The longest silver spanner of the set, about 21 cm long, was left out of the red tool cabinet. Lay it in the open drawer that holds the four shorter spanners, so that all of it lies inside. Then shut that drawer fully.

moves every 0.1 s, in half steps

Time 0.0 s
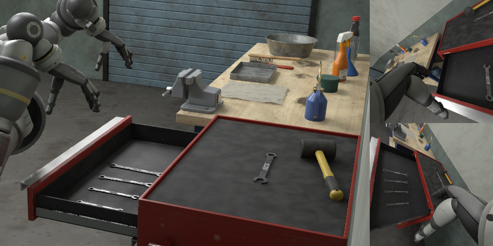C519 R441605565500600500589500545081t513490603i518589604m503590605r489590602l476588586e402629521 L452608680500600500411500455081t513510603i518411604m503410605r489410602l476412586e405588742

hold
Rm500499500
R500500500i498500500m500484499r500491501l500498501 L500500500
Ri496500500m500463488r500464495l502480506
Ri496500500m501453468r502446473l505455497
Ri497500500m502464463r502457456l506448473
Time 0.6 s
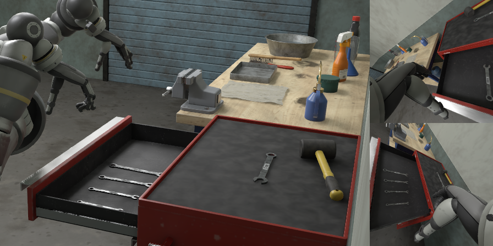C519 R441605565500600500589500545065t513490603i514589604m504545584r490543588l479554589e402629521 L452608680500600500411500455081t513510603i518411604m503410605r489410602l476412586e405588742

Rm501484473r502480463l503468461
Rm501496488l502489470
Rm500499495l500500486
Rm500500496r500500495l501500495
R515502505500502500500t500503501i500497501m500500497
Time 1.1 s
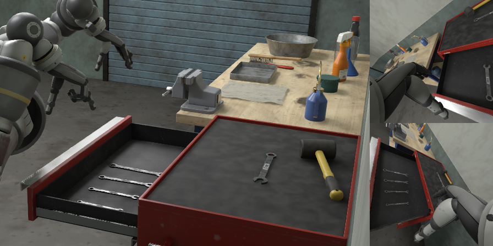C519 R441605566500600500589500545061t513489603i513589604m505537563r491533557l482532551e402629521 L452608680500600500411500455081t513510603i518411604m503410605r489410602l476412586e405588742

R537506513500506500500t500507501i500493501
R566512522500512500500t500509499i500490498
R587516527500516500500t500510494i500490493
R600518533500518500500t500511489i500491489
R605518534500520500500t500511488i500491489
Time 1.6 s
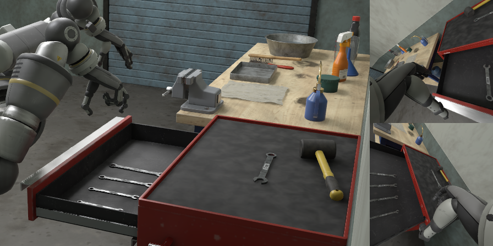C519 R462608572499600500594501533037t513505597i513573596m505537562r491533555l482532550e410625522 L452608680500600500411500455081t513510603i518411604m503410605r489410602l476412586e405588742

R607518536500520498500t500510491i500491493
R607518536500520498500t501510496i501490497
R605518534500520498500t500501500i500499499e579494527
R605518534500520498500t500509498i501492497m500500498r500501498l500500498
R605518534500520498500t500501499i500498500m501500500r500501500l500501500
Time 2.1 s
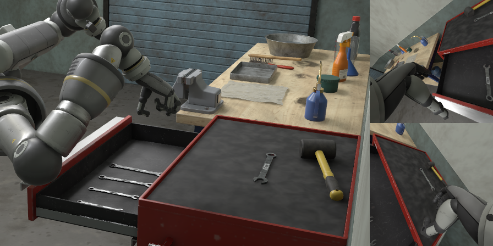C519 R491613582500600500599500515020t513517591i514562590m505537561r492534555l482533549e431622529 L452608680500600500411500455081t513510603i518411604m503410605r489410602l476412586e405588742

R605518534500520500500t500503499m500500501
R605518536502520500500i500498501m500500501r500500501
R607518536500518500500t501508498i502490497m500500498r500500498l500500498
R607518534500518498500t501500500i500501500m500500499r500499500l500499500
R605518534500520498500i499503501m500500501
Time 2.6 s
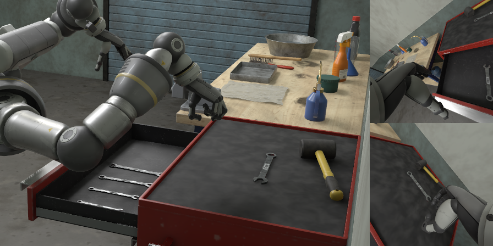C519 R520618591499600500600501497014t514520590i515557590m505537561r492534555l482533549e450619542 L452608680500600500411500455081t513510603i518411604m503410605r489410602l476412586e405588742

R605520534500520498500m500500501r500500501
R605518534500520498500m500500501
R605522534500520498500i500501500
R603528534500518498500
R596538532500518498500e546502578
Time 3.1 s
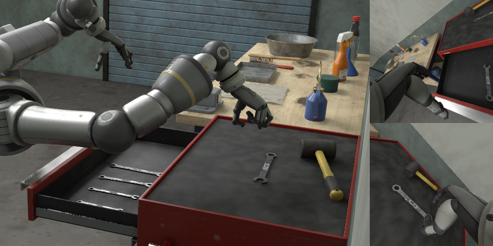C519 R547625600500600499598500479019t514517590i514561592m505536563r492534555l482532550e465616561 L452608680500600500411500455081t513510603i518411604m503410605r489410602l476412586e405588742

R585550526502516500500e539510572
R561556518502510500500e526514550
R533550510500506498500
R513530504t499500500
R502512500
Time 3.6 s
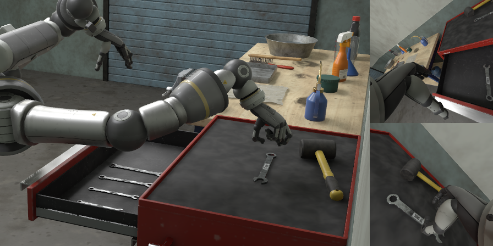C519 R559636604500600500596500472019t514517590i514561592m505536563r492534555l482532550e471619573 L452608680500600500411500455081t513510603i518411604m503410605r489410602l476412586e405588742

hold
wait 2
R500500500
R500504500
R498518498
R495534497
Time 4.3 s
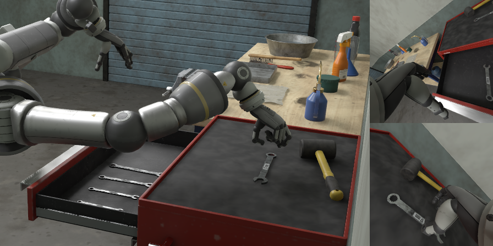C519 R558638604500600500596500472019t513517590i514561592m505536563r492534555l482532550e471620571 L452608680500600500411500455081t513510603i518411604m503410605r489410602l476412586e405588742

R495544497
R498546498
R498540498
R500534500
R500526500
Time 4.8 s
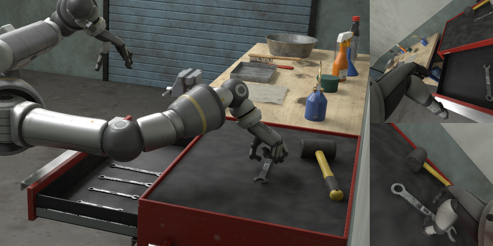C519 R558649603500600500596500472019t513517590i514561592m505536563r492534555l482532550e469624568 L452608680500600500411500455081t513510603i518411604m503410605r489410602l476412586e405588742

R500522500
R500518500
R500514500
R500510500
hold
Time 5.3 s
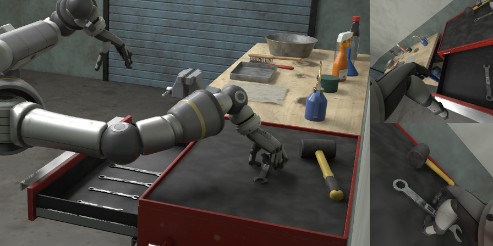C519 R558652603501600500596499472019t513517590i514561591m505536563r492534555l482532550e469625567 L451608680500600500411500455081t513510603i518411604m503410605r489410602l476412586e405588742

hold
R500508500500500502500
Rt501502501i500499501
Rt501504501i500496501
hold
Rt501504500i501496501
Ri501496501
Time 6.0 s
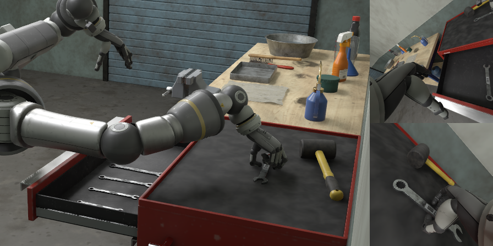C519 R558652603501600500596499472014t514520590i514558591m505536563r492534555l482532550e469625567 L451608680500600500411500455081t513510603i518411604m503410605r489410602l476412586e405588742

Ri500496501
Rt500502501i500496501
Rt500503501i500496501
Rt500503500i500496501
Rt500503500i500496501
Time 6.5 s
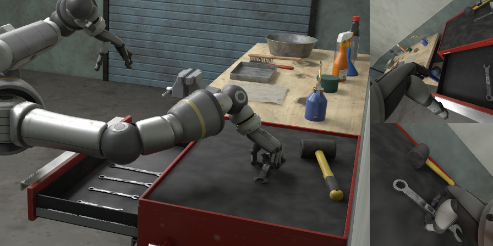C519 R558652603501600501596500472008t514524590i515553591m505536563r492534555l482532550e469625567 L451608680500600500411500455081t513510603i518411604m503410605r489410602l476412586e405588742

Rt500503500i500496500
Rt500500501i500496500
Rt500501499i500498499
Rt501506497i501494497m500500498r500500498l501501498
Rt501511495i502490495m500500497
Rt501511495i502490495r500500497
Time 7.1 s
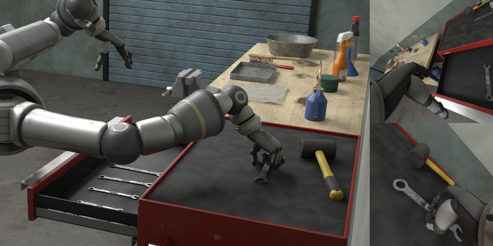C519 R558652603501600500596500472005t514526590i515550591m505537560r492534554l483533548e469625567 L451608680500600500411500455081t513510603i518411604m503410605r489410602l476412586e405588742

Rt501512495i502489495m500500497l500500498
R500508500m500500497r500500498
Rr500500498l500500498
Rm500500497r500500498l500500498
hold
R500506500i502488494m500500497r500500498l500501498
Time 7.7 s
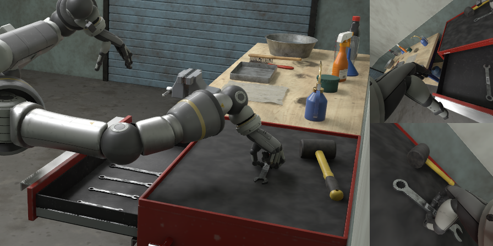C519 R558652603501600500596499472005t514526590i515550591m505537555r492534550l482533545e469625567 L451608680500600500411500455081t513510603i518411604m503410605r489410602l476412586e405588742

R500498500e503506504
R500488498
R500480500t502512494m500501499r500501498l500501499
R498474500
R498474500
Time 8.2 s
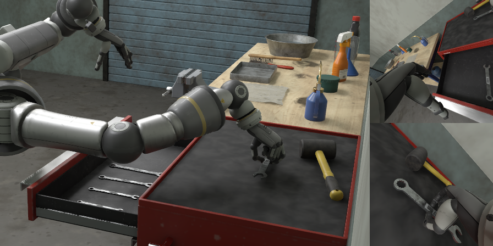C519 R557648603500600500596500472005t515526590i515550591m505537553r492535548l482535543e469625568 L451608680500600500411500455081t513510603i518411604m503410605r489410602l476412586e405588742

R500472500
R502472500
R500476500m500500499r500501499l500500499
R500486500
hold
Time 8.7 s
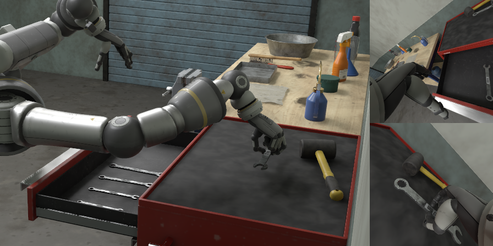C519 R558642603500600500596500472005t515526590i515550591m505538552r492535547l481535542e470622569 L452608680500600500411500455081t513510603i518411604m503410605r489410602l476412586e405588742

hold
hold
R489480508500494500500 L498502511500506500500t500498501i500502501m500502500r500502500l500501501
R477464519500488500500 L496504521502514500500t500495501i500505501m500506500r500506500l500504502
R460464533500478500500 L492504530502520500500t500492501i500508501m500509500r500509500l500506503
R444480544500468500500e489506476 L492504532502524500500t500490500i500510500m500510500r500510500l500507504
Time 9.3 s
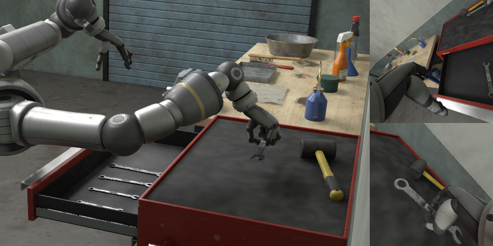C519 R553637607500600500598500481005t515526590i515550591m505538552r492535547l481535542e469620567 L451609684500600501407501463076t513505604i518417605m503416605r490416602l477416588e403591746

R437492549500464500500 L492506532502526500500t500489500i500510500m500511500r500510500
R435498554500462500500 L492508532504524499500t500489500i500510500m500511500r500511500l500506503
R433498554500462502500 L492508532504524499500t500489500i500510500m500511500r500511500l500507502
R433500552500462502500 L492506532502524500500t500489500i500511500m500511500r500511500l500509501
R433500554500462500500 L492506532502524500500t500489500i500511500m500511500r500511500l500510500
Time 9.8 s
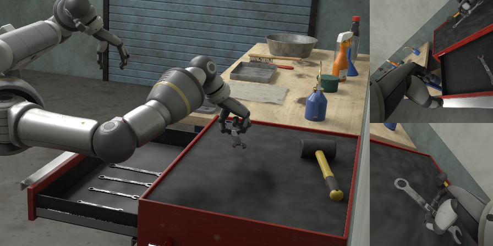C519 R535636621500600500599500516005t515526590i515550591m505538552r492535547l481535542e465622560 L449611693502600503401502486043t513489604i518433605m503433605r490432602l477427592e395598756

R435500552500464500500e494508489 L492508530502524500500t500490500i500511500m500510500r500510500l500510500
R435500554500464502500e497510495 L491508528502524500500t500492500i500505500m500505500r500505500l500510500
R435502554500462502500e500506498 L491510528502524500500t500497500i500504500m500504500r500504500l500505500
R435498554500462500500e500502498 L491510528502526498500t500501500m500501500l500504500
R435498552500462500500e500500500 L491510526502526498500t500494498i500505499m500503499
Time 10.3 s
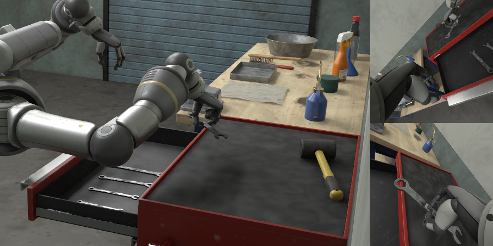C519 R518636635500600500587500549005t515526590i515550591m505538552r492535547l481535542e464623559 L447613701504600505400503509024t513479605i518443606m503443605r490443602l477440592e388606763

R435498552500462502500e503500505 L493510526502524500500t500499500i500501500m500501500
R433500552500462502500e506502511 L491510524502524500500t500497500i500502500m500501500
R435502554500464500500e509504515 L491512524502524498500t500502501i500498501
R435502554500464500500e512504518 L491512524502524498500i500499500
R435506552500462500500 L492512522502524498500t500501500m500499500
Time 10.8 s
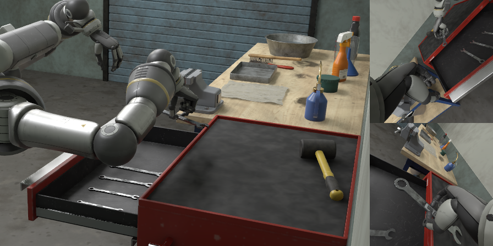C519 R500636650500600500566500575005t515526590i515550591m505538552r492535547l481535542e466624562 L444616707506600505405504531021t513478604i518444606m504444605r490443602l477441592e380613768

R435512554500462502500 L492512520502524498500
R433522554500462502500 L489514518502524498500i500499500
R435536552500464500500e509500516 L489514518502524498500
R446562544500468500500e506508511 L491516516502524500500e473516509
R458584535500476500500e503514504 L491518516502524500500
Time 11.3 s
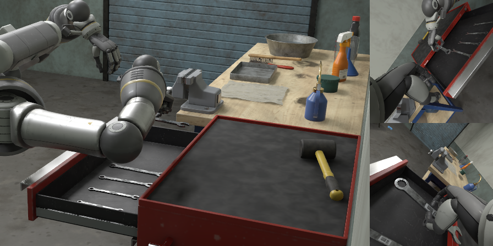C519 R483645663500600500537500593005t515526590i515550591m505538552r492535547l481535542e469624567 L442620712510599505415506552022t513478604i518443605m503443605r490443602l477441592e373619772

R474602522500486500500e497514495 L491518514502524498500
R489606508e494514489 L490518512500524498500
R498598500e496512489 L491514508500520498500
R502584498500500502500e496512493 L495512505500514498500
R504560499e499504496
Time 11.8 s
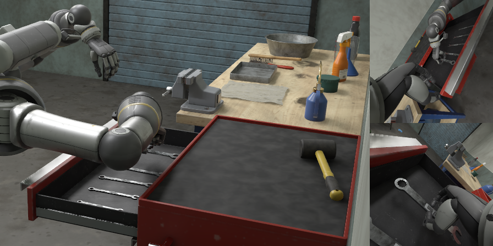C519 R480671666500600500531500595005t515526590i515550591m505538552r492535547l481535542e468628565 L440624715512599503426507567022t513478604i518443605m503443605r490443602l477441592e368623773

R500536498e500496498
R500524500t500512494r499501500e500498500
R500520500
R500512500
hold
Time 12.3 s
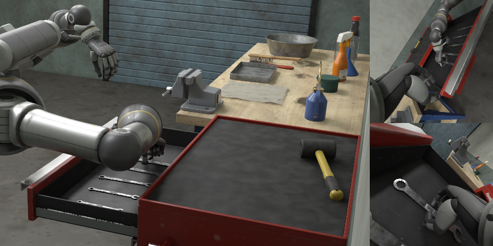C519 R480678666500600500531500595005t515526590i515550591m505538552r491536547l481535542e468628565 L440624715513599503427507568022t513478604i518443605m503443605r490443602l477441592e368623773

R500504500500500500500
hold
Rt500509496i501491495
R500502500t500503499i500497499
R500500500t500499500i501500500 L500500500
Ri500501500
R500498500t500499500
Rt500499500i499502500
R500496500t500496500i500503500
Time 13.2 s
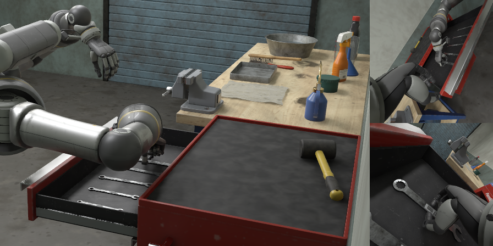C519 R480678666500600500531500595008t514524590i515552591m505538552r491536547l481535542e468628565 L440624715513599503427507568022t513478604i518443605m503443605r490443602l477441592e368623773

R500494500t499493500i499508500m500499503r500499502l500499502
R500490498t499495500m500499505r500499503
R500484498t500499500r500498506l501498505
R500480500m500500505r500500504l501499503
Rm500500505r500500503
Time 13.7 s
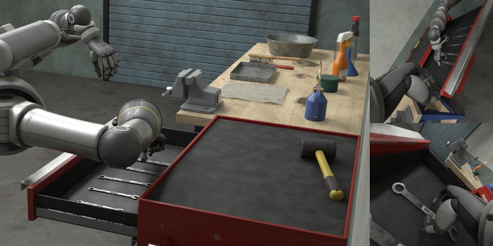C519 R480674666500600500531500595016t514519590i514559592m505536559r491535552l482533547e468626565 L440624715513599503427507568022t513478604i518443605m503443605r490443602l477441592e368623773

Rr500500502l500500501
R500500500m500500503l500500501
Rr500500502l500500501
R500496500l501500501 L498502500502502500500t500499500i500502500m500502500r500502500l500502500
R500478500r500500501l501500501 L493512497502510498500t500495500i500505500m500505500r500505500l500505500
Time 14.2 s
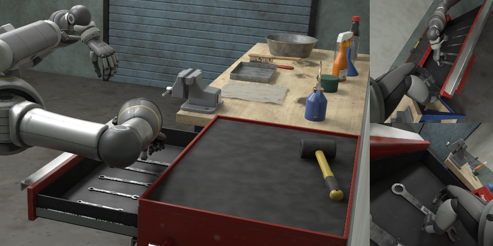C519 R480673666500600500531500595016t514520590i514559592m505536562r491535554l482533548e468626565 L439624715513599504428507569021t513478604i518444605m503444605r490444602l477442592e368623773

R500456500l500500501 L488526492502518498500i500505500r500505500l500505500
R500430500r500499501l500500502 L484538489501524496500t500496500i500506500m500505500r500505500l500505500
R500414500e500470502 L481544487501528494500t500496500i500506500m500505500r500505500l500505500
R500404500e501468504 L479546488499530494500t500496500i500506500m500505500r500505500l500505500
R500400500t500498500i500502500e499462506 L479548486499532494500t500496500i500506500m500505500r500505500l500505500
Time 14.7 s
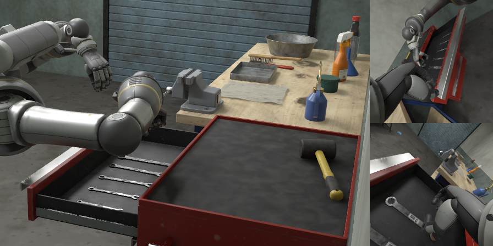C519 R480652666500600500531500595016t514520590i514559592m505536562r491534556l482533550e468619565 L435635712518598501447509584006t513471604i518453606m503452605r490452602l477450592e363630774

R499398496t499495500i499505500e497460507 L479548486500532492500t500496500i500506500m500505500r500505500l500506500
R494400489500502500500t497492501i499508500e496466501 L479550486500532492500t500496500m500505500r500505500l500505500
R488412470500508500500t499491502i499510502 L481556487499530494500t500496500m500504500l500504500
R482424451500512500500t499489506i499511506 L483560487499530496500t500495500
R473442428500516500500t501488509i500511509 L481564487499526494500t500496499i500503499m500501499
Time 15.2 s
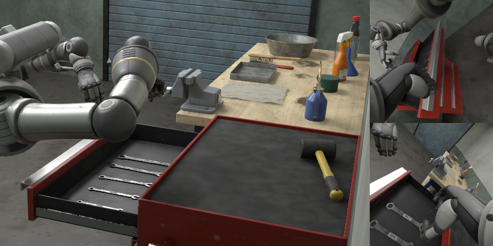C519 R476628658500600501537499593035t512507595i512573596m505536562r491534556l482533550e465610563 L430650708524597494474512596000t513466605i518457606m503458605r490458602l477456592e357638774

R466464413500518500500t500490510i500507510 L488568490499520496500t501486495i499509497m500504498
R465482409500520500500t500494507 L507562493500512498500t502485494i499510496m500505498e497522495
R465490407498522500500i500503504 L524544489t501494498i499505499m500502500
R466492411498520500500i500502501 L531524490t501498499i499503499
R470494420500518500500t500499500 L529510490t500499499i500503499m501500500
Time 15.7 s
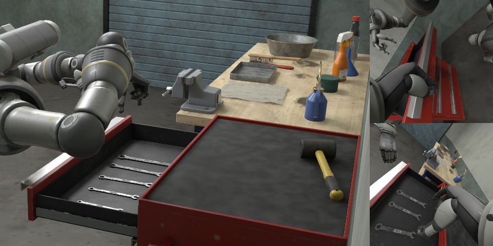C519 R468624636501600500552500585047t512499604i513581605m505536562r491534556l482533550e450612544 L433662706525597492481513597000t512465604i518458606m503459605r490458602l477456592e358644773

R478496441500514502500t500499500 L519502494i500502499
R486496460498510502500 Lt501496498i500502499m500500499
R492496481
hold
R500500500500500500500
hold
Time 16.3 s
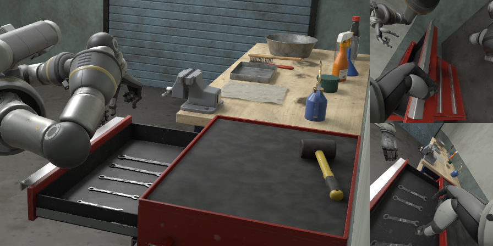C519 R464623626500600500559500581048t512498604i513581604m505536562r491534556l482533550e444616538 L435662705525597492481513597000t512466604i518459605m503459604r490458602l477456592e360645772

R500500500 L502500500t501496499
L512500498
L525500493
L536500489
L546500485
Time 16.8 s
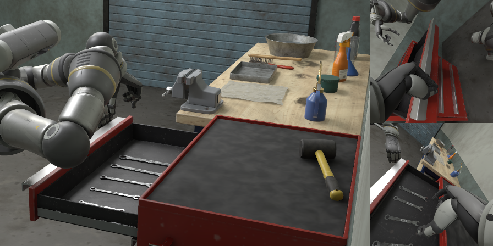C519 R464623626500600500559500581048t512498604i513581604m505536562r491534556l482533550e443616538 L440662703525597492481513597000t512466604i518459605m503459604r490460602l480459591e365646771

L565502481t500496499
L581502476i501500500
L591502474e588502470
L596502470e589498464
L598502470e587496458
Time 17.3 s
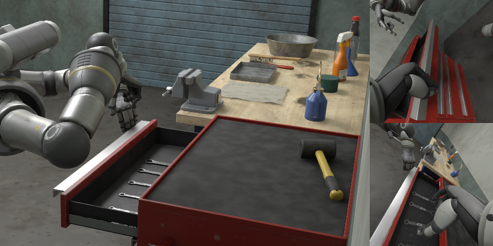C519 R464623626500600500559500581048t512498604i513581604m505536562r491534556l482533550e444616538 L462662696525597492481513597000t512466604i519459605m503459604r490460602l480459591e386648764

L598502470
L598502470
L598502470
L598502470
L598502470
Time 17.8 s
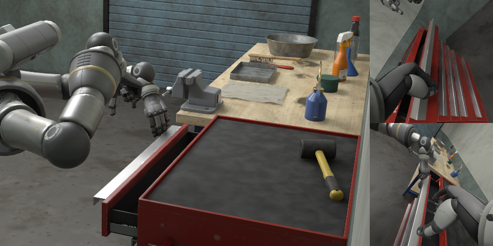C519 R464623626500600500559500581048t512498604i513581604m505536562r491534556l482533550e444616538 L487662688525597492481513597000t512466604i519459605m503459604r490460602l480459591e406646750

L592502471
L585502475
L567502480
L550502486
L537502491
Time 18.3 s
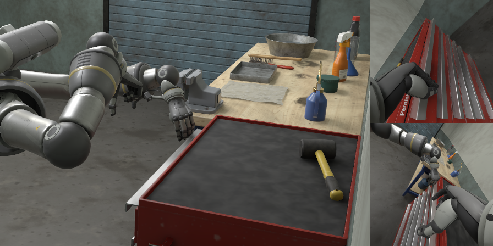C519 R464623626500600500559500581048t512498604i513581604m505536562r491534556l482533550e444616538 L504662683525597492481513597000t512466604i519459605m503459604r490459602l480458591e420642735

L531502492
L525500493
L519498492
L515500495
hold
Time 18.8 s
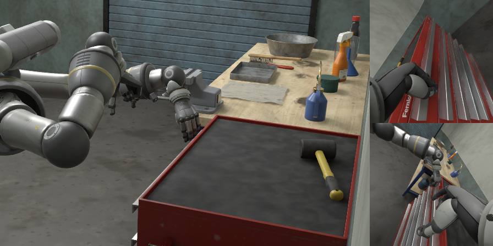C519 R464623626500600500559500581048t512498604i513581604m505536562r491534556l482533550e444616538 L508662681525597492481513597000t512466604i519459605m503459604r491464600l482461590e424640729

hold
hold
L493502505e493496516
L474500511t501497499i500499500l496497502
L447492519t500507501i501490503m500491503r498486504l494489503
L427480523t500526502i502471504m499475504r499471503l495478502
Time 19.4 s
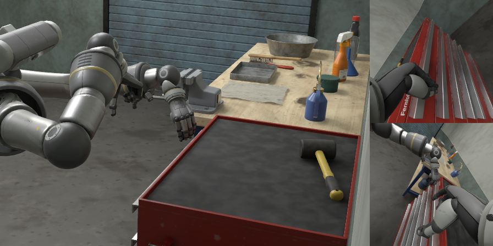C519 R465623626500600500559500581048t512498604i513581604m505536562r491534556l482533550e444616538 L502661683525597492481513597000t512467604i519458605m503457605r489456603l477455592e419641736

L424464526t500537500i501457500m500461500r499463500l499463497
L429452522t500532499i499469499m500469498r501473498
L440442518i498485498l502483495
L452442516i498494498m500493499r501493498l501493497
L465456511t501502500i499497499e482476522
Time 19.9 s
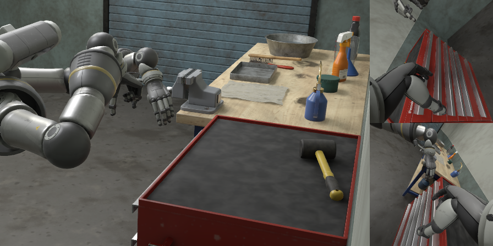C519 R464623626500600500559500581048t512498604i513581604m505536562r491534556l482533550e444616538 L485648689525596492481513597074t512505605i518418607m503419605r489420603l476420590e409639749

L479472506
L491486504t501499500i500498499
Li500498499
L500500500i500498499
hold
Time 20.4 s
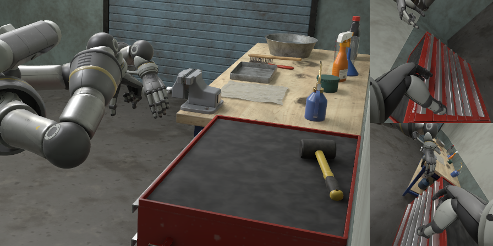C519 R464623626500600500559500581048t512498604i513581604m505536562r491534556l482533550e443616538 L482645690525597492481513597073t513504605i518420607m503417605r490417602l476416588e408637751

Li500497498
Li500496498
Li500496498
Li500496498
hold
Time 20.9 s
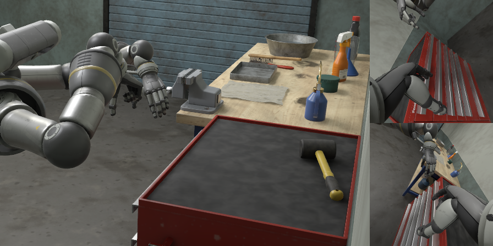C519 R464623626500600500559500581048t512498604i513581604m505536562r491534556l482533550e443616538 L482644690525597492481513597073t513504604i517420607m503417605r490417602l476416588e408637751

hold
hold
hold
hold
hold
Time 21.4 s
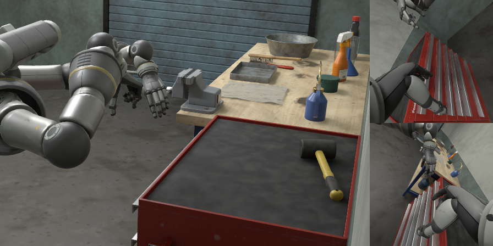C519 R464623626500600500559500581048t512498604i513581604m505536562r491534556l482533550e443616538 L482644690525597492481513597073t513504604i517420607m503417605r490417602l476416588e408637751

done
